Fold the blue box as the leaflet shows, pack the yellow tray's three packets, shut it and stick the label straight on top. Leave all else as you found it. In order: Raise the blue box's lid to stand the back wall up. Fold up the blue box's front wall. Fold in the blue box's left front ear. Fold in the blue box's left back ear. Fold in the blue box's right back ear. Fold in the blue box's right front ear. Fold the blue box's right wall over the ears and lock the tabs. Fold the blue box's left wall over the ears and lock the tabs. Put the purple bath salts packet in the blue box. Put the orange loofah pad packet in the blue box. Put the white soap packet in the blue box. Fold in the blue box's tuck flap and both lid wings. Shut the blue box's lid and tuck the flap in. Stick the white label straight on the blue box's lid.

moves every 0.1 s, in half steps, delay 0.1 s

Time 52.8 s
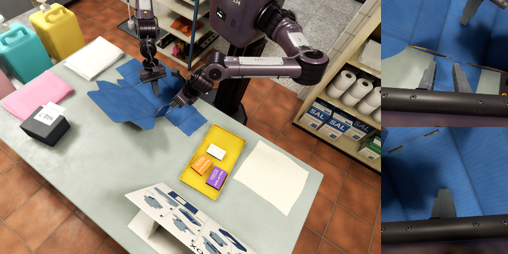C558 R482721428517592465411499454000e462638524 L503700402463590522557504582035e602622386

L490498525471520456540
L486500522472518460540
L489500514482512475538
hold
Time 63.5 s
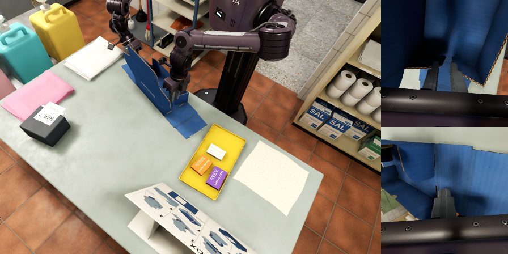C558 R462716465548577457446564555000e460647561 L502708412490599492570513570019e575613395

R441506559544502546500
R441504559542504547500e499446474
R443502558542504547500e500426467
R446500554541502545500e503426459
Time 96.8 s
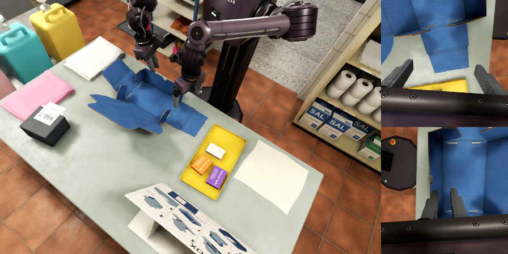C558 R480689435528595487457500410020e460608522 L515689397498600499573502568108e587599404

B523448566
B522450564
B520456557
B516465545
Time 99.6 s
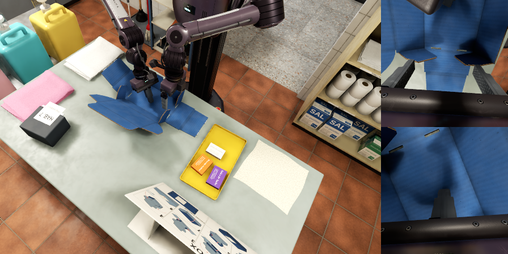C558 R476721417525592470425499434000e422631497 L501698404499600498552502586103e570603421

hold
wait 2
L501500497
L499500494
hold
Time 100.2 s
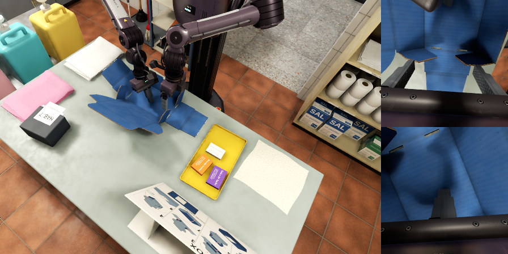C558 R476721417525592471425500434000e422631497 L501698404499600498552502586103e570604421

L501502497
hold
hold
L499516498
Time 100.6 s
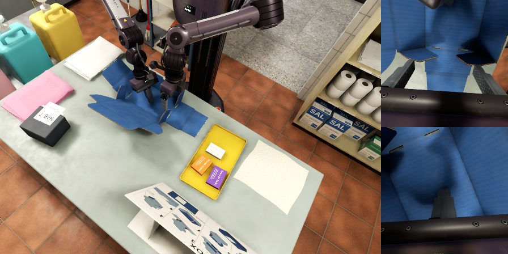C558 R476721417525592471425500434000e422631497 L501699403499600498552502586103e570604421

L499532498500498500487
L499532498
L501520497500500500468
L504516503498500501500
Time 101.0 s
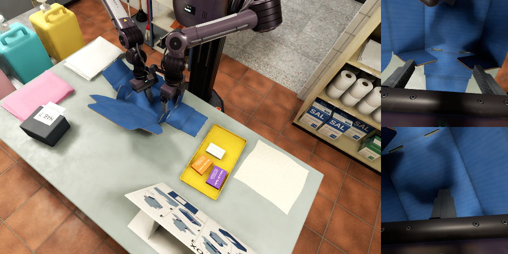C558 R476721417525592471425500434000e422631497 L500703403499600498551503586103e569606420

L507518506496500502460
L505520506496500502460
L508524507496500502460
L506528508497500504460
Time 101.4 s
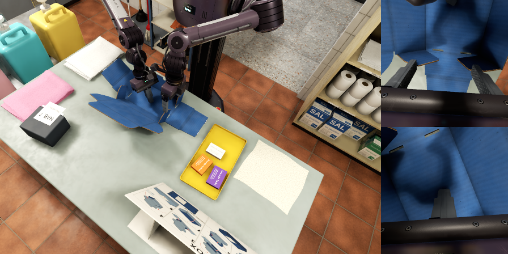C558 R476721417525592471425500434000e422631497 L501703403497600494551507586089e571606420

L505530506497500504460
L504534505498502501462
L503534505498502501500
L499530503500500500500
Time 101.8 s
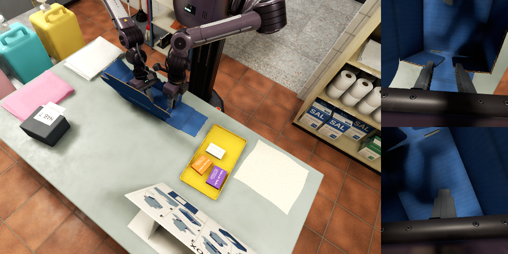C558 R476721417525592470425499434000e422631497 L501706405494599490551511585030e573607419

L498526501
L498526501
hold
hold
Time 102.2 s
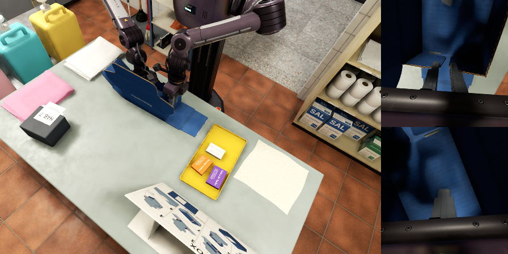C558 R476721417525592470425499434000e422631497 L501707406493599489550513586019e572608419

hold
R499488503 L503524501510500493500
R498448505504504500500 L504524503517500490500
R491428509500520496500e487466528 L504524503514502491500
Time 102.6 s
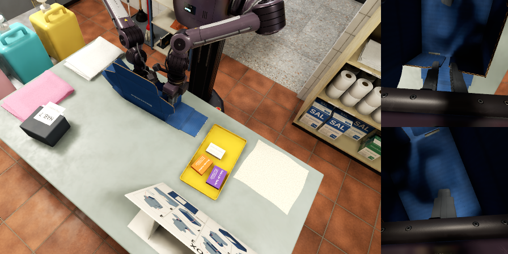C558 R476721418525593472425500434000e422631497 L501708406495600491550510586018e572608419

R482440524502538490500
R477452526503546488500
R473456526503550488500 L503524501502500499500
R457460536504562485500
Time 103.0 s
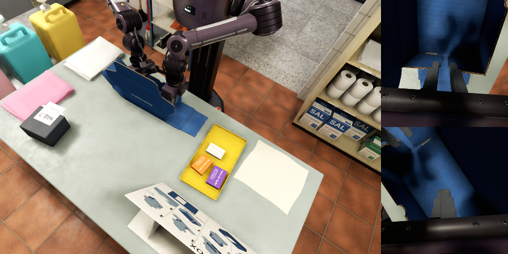C558 R473707422523592467411506455000e418626505 L501708406498600497551504586019e570608419

R436468548505574482500e469500574
R420482551505580482500e469504583
R417496544505578482500e477510573
R427508519504560485500
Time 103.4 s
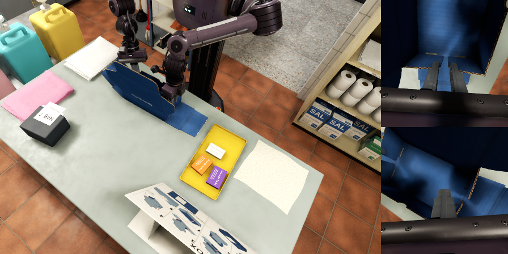C558 R459700431514590459402518507000e411627521 L501708406498600497551504586019e570608419

R439514493502542490500 L504524498
R446514484503534492500
R452518483502528495500
R473536489501516497500
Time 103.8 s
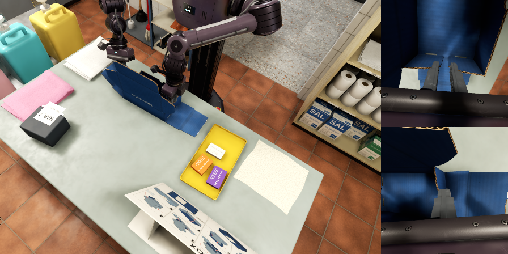C558 R445702433507590457414527543000e409630528 L501708406498600497551504586019e570608419

R493550494
R501536497500502500500
R502512499
hold
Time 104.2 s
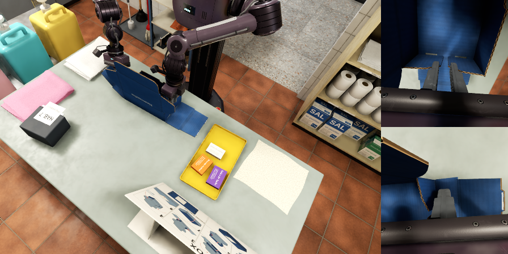C558 R441710431504590457418528550000e408633527 L501708406498600497551504586019e570608419

hold
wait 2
R503500496
R504502494
hold
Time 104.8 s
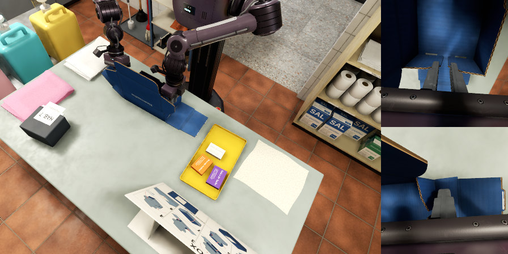C558 R441710431504590457418528550000e408633527 L501708406498600497551504586019e570608419

hold
R504500498
R522502499
R539504499
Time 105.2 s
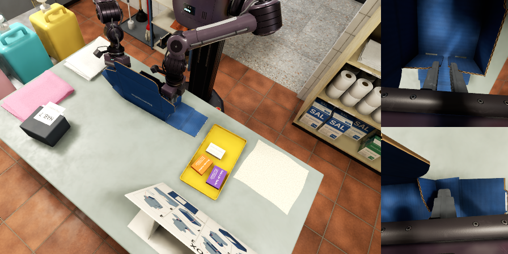C558 R442710431504590457418528550000e408633526 L501708406498600497551504586019e570608419

R548504495e506494475
R548504489e510494464
R543506478e511498462
R537510471e513502458
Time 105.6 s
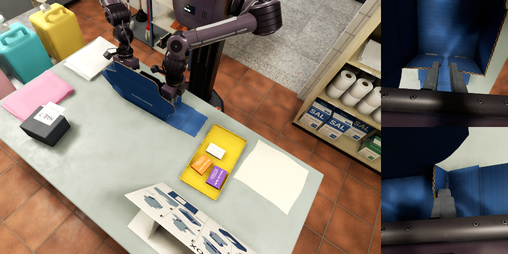C558 R452711429504590457418528550000e410633521 L501708406498600497551504586019e570608419

R530510466e515502457
R523508460
R513506463
R506506471
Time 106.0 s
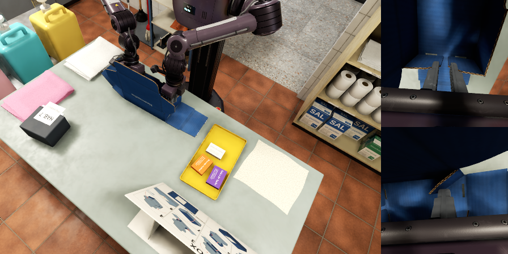C558 R458713422504590457418527550000e413633511 L501708406498600497551504586019e570608419

R501502479
R499500489
R497496517
R492490544
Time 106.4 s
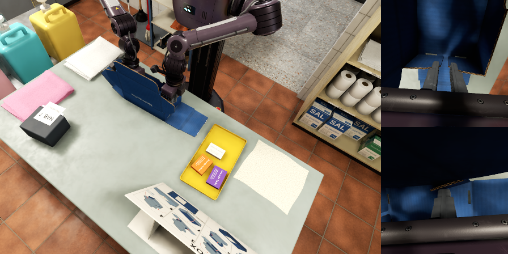C558 R458714419504590457418528550000e415633508 L501708406498600497551504586019e570608419

R477486550
R465484543
R459476535e485484553
R456468529
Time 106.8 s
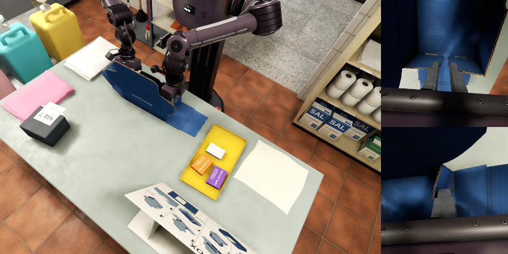C558 R452710429504590457418528550000e410633519 L501708406498600497551504586019e570608419

R458466529499498494500
R464468532498498486500
R465468534497498484500
R465466534495498485500
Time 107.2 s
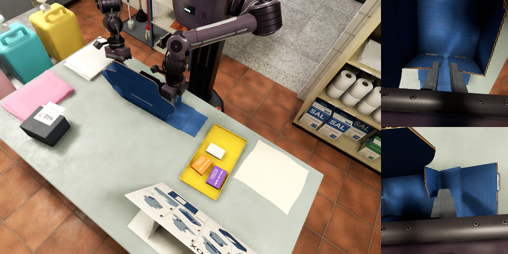C558 R443703437511589456419534548000e408632533 L501708406498600497551504586019e570608419

R453466542494498478500
R438470551493496470500
R429496556489496468500
R435526550487496468500
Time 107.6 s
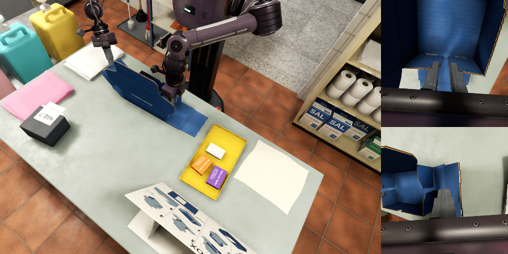C558 R431696447528582451426551544000e407635553 L501708406498600497551504586019e570608419

R461548530488496470500
R488558508489496472500
R500560500490496474500
R502554499492496477500
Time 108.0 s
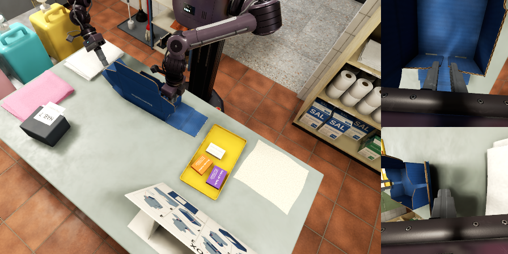C558 R423707453547569445439571536000e410641563 L501708406498600497551504586019e570608419

R502534499494498487500
hold
hold
hold
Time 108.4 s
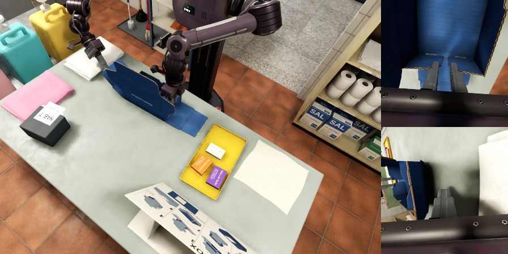C558 R423713453554563443445577532000e409643562 L501708406498600497551504586019e570608419

hold
hold
R525498482491500482500e498498490 L504524500
R547496469484498466500e495506480
R550494470485496469500e495518480
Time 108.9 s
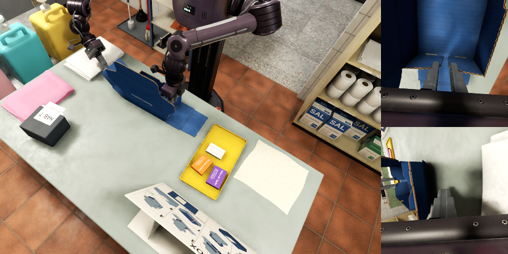C558 R425712452557558442449580530000e409643561 L501708406498600497551504586019e570608419

R547494473490496478515e495516480
R546498472494500492500
R544504472500504504500
R538502478506504513500
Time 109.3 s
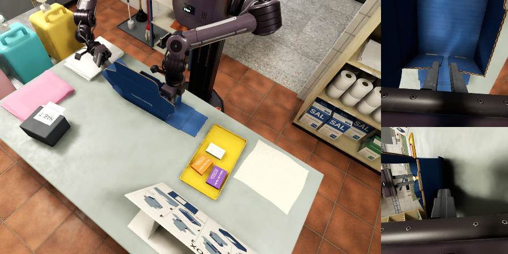C558 R436711445567543439463590522000e408645557 L501708406498600497551504586019e570608419

R527498483508504516500
R515496489506502513500
L504524498
hold
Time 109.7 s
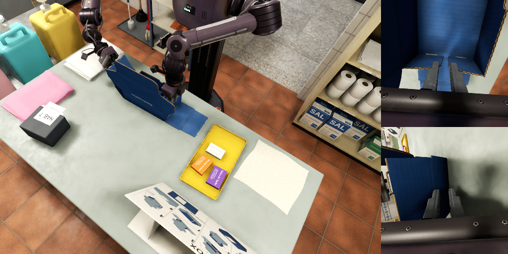C558 R442711442560551439455585527015e408644556 L501708407498600497551504586019e570608419

hold
R502500499
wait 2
R502494495501500502533
R501486493502502504540
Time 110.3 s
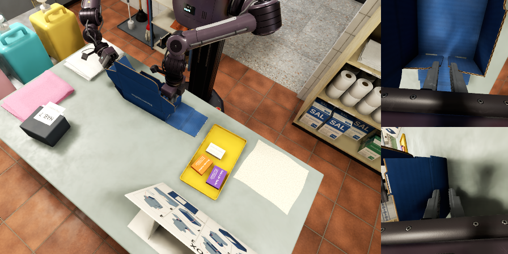C558 R442711442560552440454585528015e408644555 L500708406498600497551504586019e570608419

R500480491502502504540
R502478490500502504540
R515476480498504505540
R529474468497506504540
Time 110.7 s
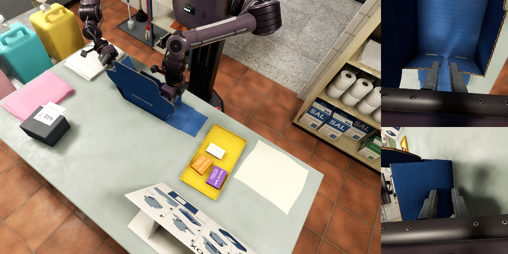C558 R442707440557554439452583528031e408643556 L500708407498600497551504586019e570608419

R539484462497508504500
R543496460498508505500
R541502465500508509500
R539504475502508513500e494494469
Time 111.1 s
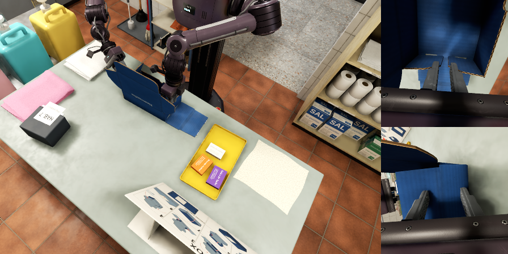C558 R450704432552555435451582530061e407644551 L500708407498600497551504586019e570608419

R526502485 Le488506499
hold
R504502498501500502500
R502504499
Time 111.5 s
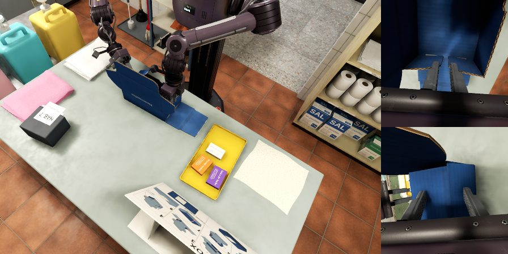C558 R454704430547558433448579531064e407642547 L500708407498600497551504586019e569608419

hold
hold
hold
R510508493510504522500
R517512490519508544493
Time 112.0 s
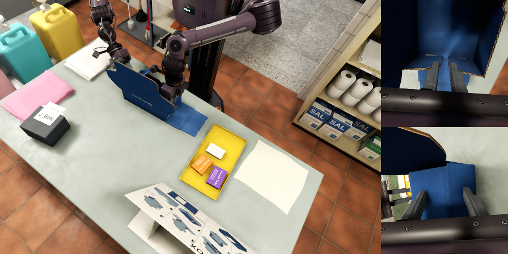C558 R454705430545559434446578533065e407642547 L500708407498600497551504586019e570608419

R517512490522508556500
R510516493521508563486
R503518496518510567500
R500520500517508565479e539452371
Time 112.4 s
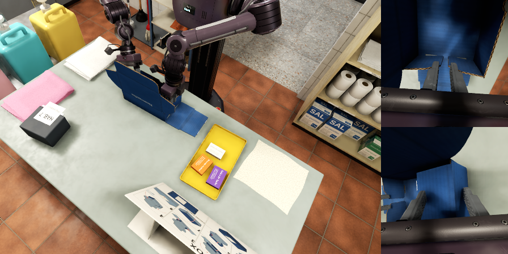C558 R457707428511581442423543546062e407636531 L500708407498600497551504586019e570608419

R498522501520504557500e549460375
R501528497520500543490
R499544498517500527490
R500554500510500513504 L506524499
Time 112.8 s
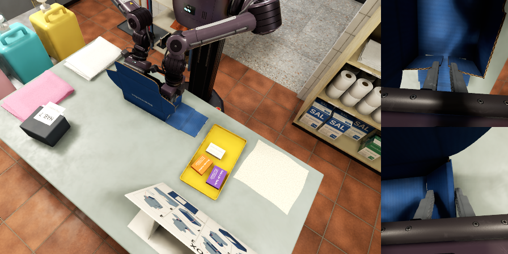C558 R456712429476585453414504551036e417629506 L500708407497600497551504586019e569608419

R500544500
R500524500500500500465
R492510506
R481504511
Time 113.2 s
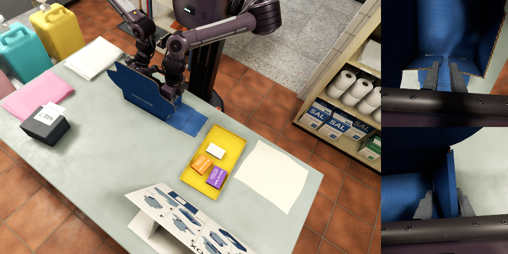C558 R456719429473586455414500552040e419632501 L500708407497600497551504586019e569608419

R485500509
hold
hold
hold
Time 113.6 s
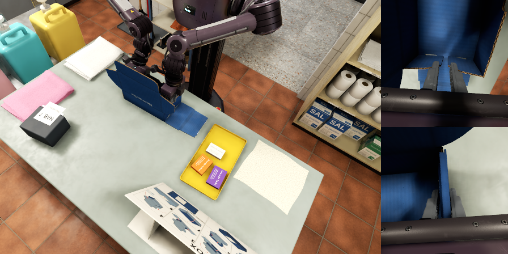C558 R453719431474586455414501552009e417632504 L500707406497600497551504586019e570608419

hold
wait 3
R502510499502498499508
R502518499
R502528499
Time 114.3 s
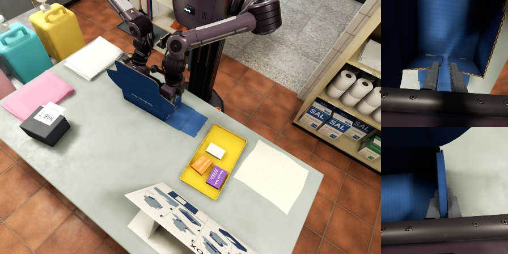C558 R453719431473586456415500552008e417632504 L500708406497600497551504586019e569608419

R502536499502498499510
R501534497500498500503
R499528498498500501497
hold
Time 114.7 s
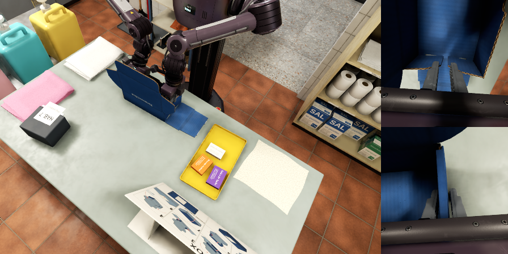C558 R453721431475586457414501551018e417633504 L500708406497600497551504586019e569608419

R496526497497500504500
R496526497495500504496
hold
R496520497495500504497
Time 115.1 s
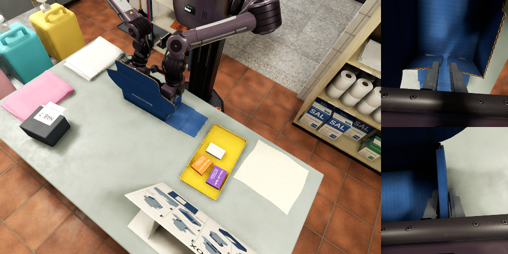C558 R453721431475587457414501551015e417633504 L500708407497600497551504586019e569608419

R496514497 L510518498
R496512497 L528492493
L551464487501498497503
L572462484500494500500
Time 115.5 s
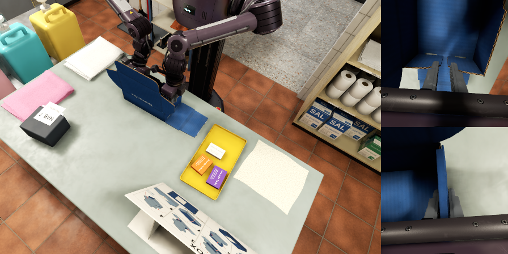C558 R453721431475587457414501551012e417633504 L502707406498600497551503586022e571607419

L577472481500488500497
R496514497497500504500 L563488484502474499500
L541494487502456499500
L532494489500434500497
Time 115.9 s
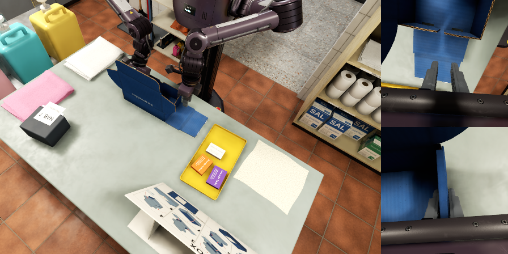C558 R453720431475587457414501551012e417633504 L517701402498600498541503591019e586605420

L531492490501414502500e530510499
L529494491501406502497e526510499
L527496492503406501500e523514498
L524498491503404501497e521516497
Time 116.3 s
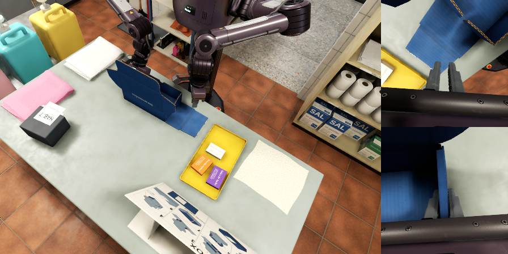C558 R453720431475587457414500551012e417633504 L524699400499600498482502598013e593607420

L525498488501404502500
L523500487500404500497
L521504488503404501500
L520506486503404501497
